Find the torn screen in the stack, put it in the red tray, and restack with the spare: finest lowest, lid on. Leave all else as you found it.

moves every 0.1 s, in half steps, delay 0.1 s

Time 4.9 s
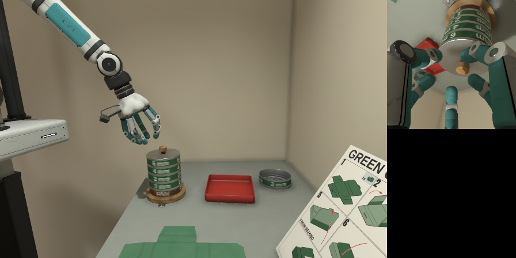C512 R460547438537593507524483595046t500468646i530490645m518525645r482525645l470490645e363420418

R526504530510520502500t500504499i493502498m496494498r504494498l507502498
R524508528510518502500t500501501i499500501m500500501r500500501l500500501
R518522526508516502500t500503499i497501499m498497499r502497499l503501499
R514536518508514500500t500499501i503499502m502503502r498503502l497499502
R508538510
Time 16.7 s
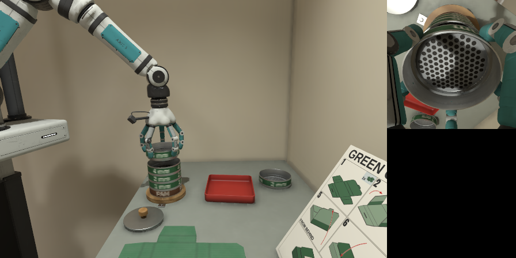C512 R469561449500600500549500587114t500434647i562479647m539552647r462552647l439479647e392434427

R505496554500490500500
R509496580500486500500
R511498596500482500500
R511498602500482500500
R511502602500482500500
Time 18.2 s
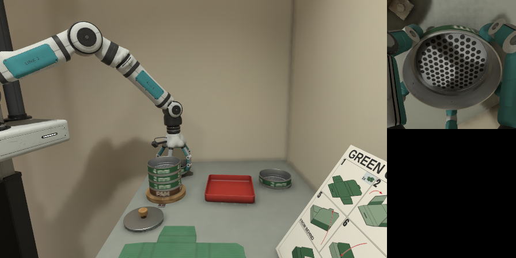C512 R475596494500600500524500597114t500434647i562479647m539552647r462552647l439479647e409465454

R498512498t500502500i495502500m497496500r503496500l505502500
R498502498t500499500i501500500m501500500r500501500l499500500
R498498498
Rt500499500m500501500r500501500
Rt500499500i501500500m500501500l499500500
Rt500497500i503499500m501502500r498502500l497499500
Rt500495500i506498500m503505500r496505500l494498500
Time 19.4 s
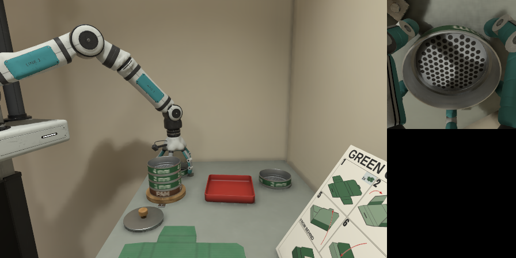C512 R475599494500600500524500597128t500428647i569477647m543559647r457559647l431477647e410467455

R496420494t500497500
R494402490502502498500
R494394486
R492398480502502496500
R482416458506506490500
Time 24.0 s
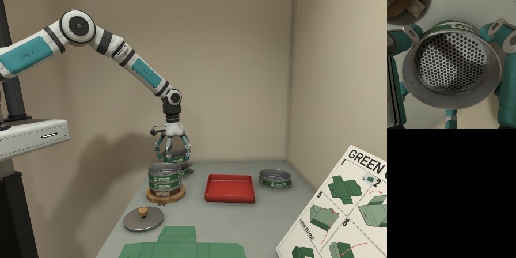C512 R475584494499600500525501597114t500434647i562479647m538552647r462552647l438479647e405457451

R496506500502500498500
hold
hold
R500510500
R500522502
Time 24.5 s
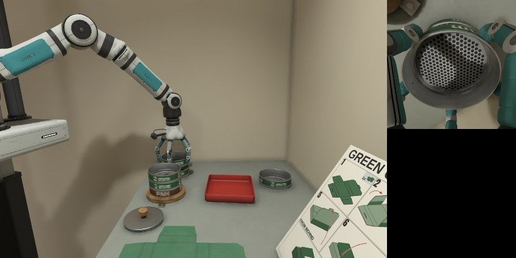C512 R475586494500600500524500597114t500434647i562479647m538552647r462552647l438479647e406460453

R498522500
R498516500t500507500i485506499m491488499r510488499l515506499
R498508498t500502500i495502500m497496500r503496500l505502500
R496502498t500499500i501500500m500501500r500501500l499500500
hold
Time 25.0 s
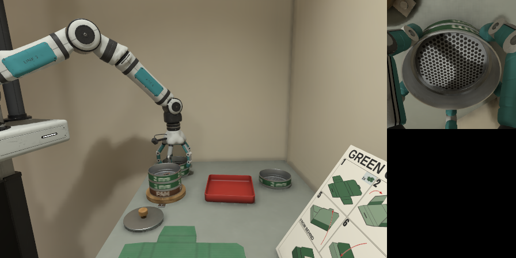C512 R475592495500600500524500597116t500433647i563479646m539553647r461553647l437478647e408463454

Rt500499500m500501500r500501500
Rt500499500i501500500m501500500l499500500
Rt500497500i503499500m502502500r498502500l498499500
Rt500495500i506498500m504505500r496505500l494498500
Ri505499500l495499500
Rm502503500r498503500l497500500
R498494498t500501500i500501500m500501500r501500500l500501500
R498474498t500498500i503499500m501503500r499502500l498500500
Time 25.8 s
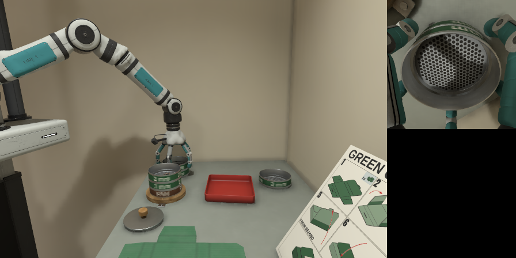C512 R475592495500600500524500597129t500427647i569477647m543558647r457558647l431477647e408463454

R498450496t500496500i504499500m502503500r498503500l497499500
R492426486502502496500i503499500
R486414472504504492500
R481424448508506486500
R473446424510510482500
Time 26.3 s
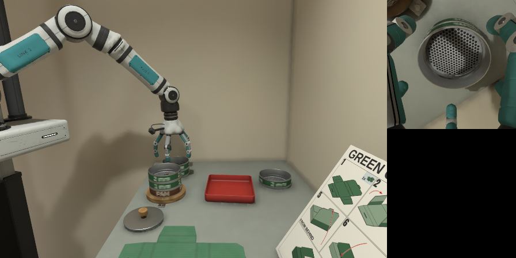C512 R474577492503600502526497597135t500424647i572477647m544561647r455561647l428477647e402452449

R467464412512512478500
R463476406512514476500
R463484404510516474500
R463484406510516474500
R465484406508516480500
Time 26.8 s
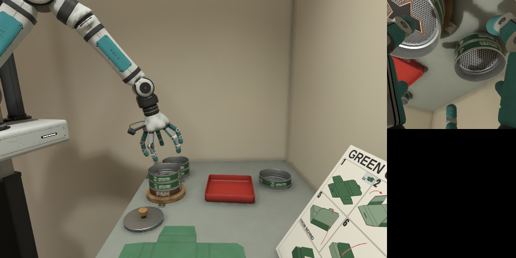C512 R466568468526596511535480592136t500424647i572477647m545561647r455561647l428477647e387432433

R467484410504516488500
R473488426500514494500
R481490446500510498500
R490494472500506500500
R496498490
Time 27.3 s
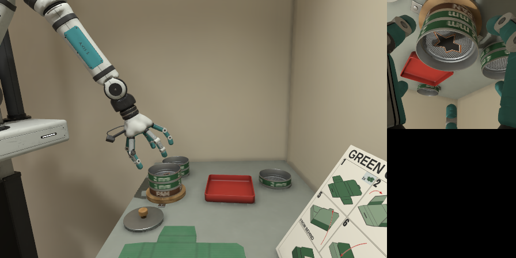C512 R459565448538592511543472586136t500424647i572477647m545561647r455561647l428477647e376425423

hold
hold
R506502500498500506500
R514508502496500516500
R522514506492498524500
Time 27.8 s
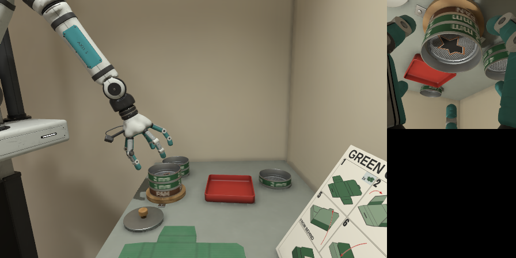C512 R459565446536593510545473585136t500424647i572477647m545561647r455561647l428477647e377425423

R528518508492498528500
R530524508492500532500
R530530508492500532500
R524542506494500526500
R516554504494500518500t500503500i499501500m499499500r501499500l501500500
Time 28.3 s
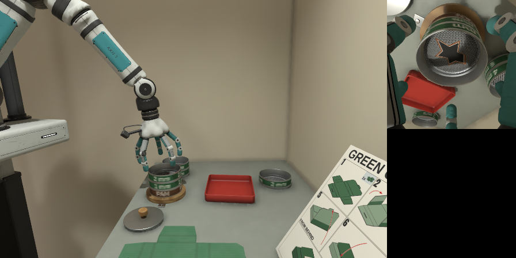C512 R466571448509600503549493587136t500424647i572477647m545561647r455561647l428477647e393435427

R508550502496500510500t500507500i495502500m497496500r503496500l505502500
R502536502t500509500i492503500m495494500r505493500l508503500
R498516500t500510500i490503500m494492500r506492500l510503500
R496502498t500507500i490503500m494491500r506491500l510503500
Rt500502500i495501500m497496500r503496500l505501500
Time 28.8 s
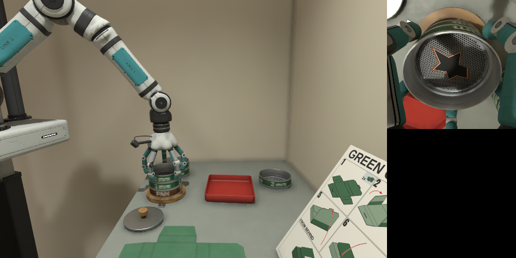C512 R469583449500600500549500587119t500433647i564479647m540555647r460555647l436479647e403444430

Rt500496500i496501500l504501500
Rt500502500i488504500m493490500r507490500l512504500
Rt500509500i480507499m488483499r512483499l520507499
R498490500t500511500i479507499m487483499r513483499l521507499
R498474498
R498462498
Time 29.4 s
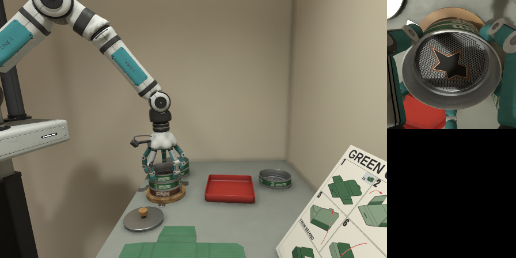C512 R469581449500600500549500587114t500434647i562479647m538552647r462552647l438479647e402444430

R496460498l520508499
R496470500
R498486500
hold
hold
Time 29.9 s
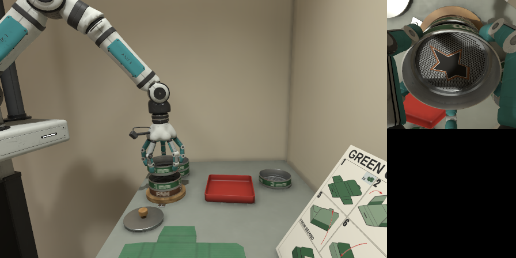C512 R469575449500600500549500587114t500434647i562479647m538552647r462551647l438479647e399440429

hold
B502501500
B508503500
B518506500
B527509500
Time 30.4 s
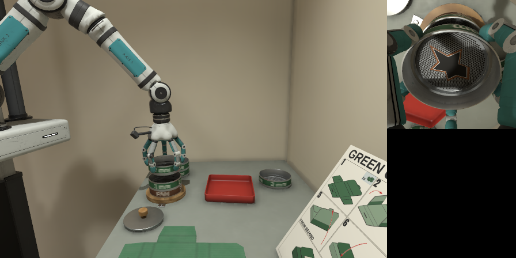C512 R471574449501600500549500587114t500434647i562479647m538552647r462551647l438479647e400440429

B534512500
B540514500
B545516500
B548517501
B549517501
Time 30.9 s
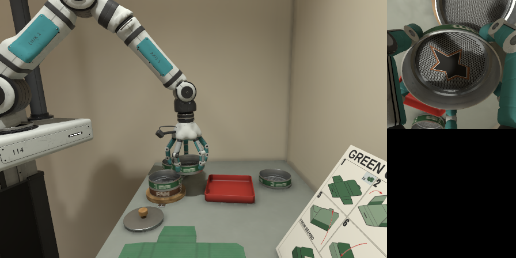C512 R494575449500600500549500587114t500434647i562479647m538552647r462551647l438479647e421440429

B548516500
B545515500
B541514500
B535512500
B528510500
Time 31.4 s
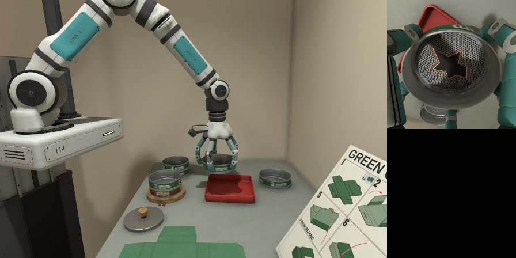C512 R520575448500600500549500587114t500434647i562479647m538552647r462551647l438479647e448440428

B520507500
Ri480509499 B510504500
hold
hold
hold
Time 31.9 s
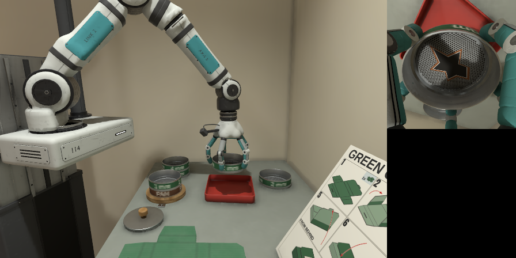C512 R528575448500600500549500587114t500434647i562479647m538552647r462552647l438479647e457440428

hold
hold
hold
hold
R500518498
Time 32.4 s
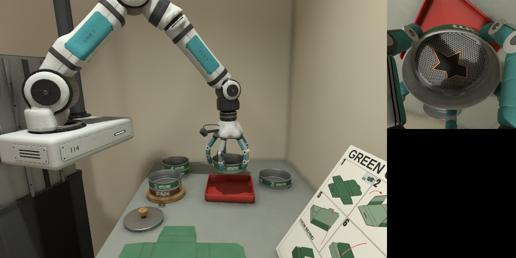C512 R528575448500600500549500587114t500434647i562479647m538552647r462552647l438479647e458440428

R504544498
R506566498
R506576498
R500566498
R498546498
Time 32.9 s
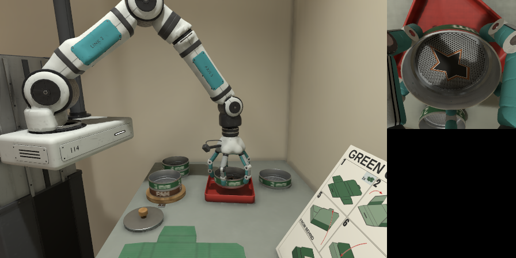C512 R529591448500600500549501587114t500434647i562479647m538552647r462552647l438479647e465448430

R496530498
R496520498t500507500i485506499m491488499r510489499l515507499
R498510500t500502500i495502500m497496500r503496500l505502500
Rt500499500i501500500m500501500r499500500l499500500
hold
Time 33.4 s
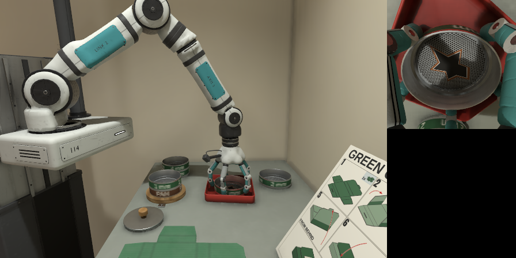C512 R529598448500600500549500587115t500433647i563479646m539552647r461552647l438479647e469454431

R498498498t500499500m500501500r500501500
Rt500499500i501500500r500501500l499500500
Rt500497500i503499500m502502500r499502500l497499500
Rt500496500i504499500m503503500r498503500l496498500
Ri503499500m502503500l497499500
R498494500t500499500i501500500
R498472500r499502500l499501500
R504450502502502498500
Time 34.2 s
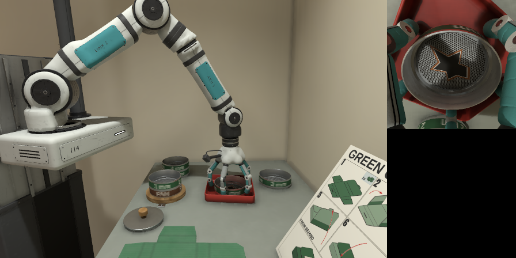C512 R529597448500600500549500587125t500428647i567478647m542557647r459556647l433477647e469454431

R526438508504500488500t500497500i504499500m502504500r498504500l496499500
R550440517506500478500t500496500i505499500m503505500r497505500l495499500
R568456523508500470500l496499500
R578472525508498466500r499502500
R578482527510498466500
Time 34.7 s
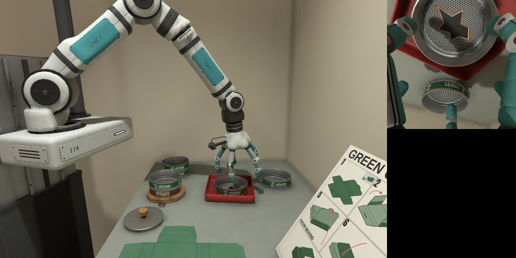C512 R540584452515599504549489587134t500425647i571477647m544561647r456561647l429477647e464447430

R576484527510500466500
R560486521508500472500
R544488515506500480500
R522494506504500488500
hold
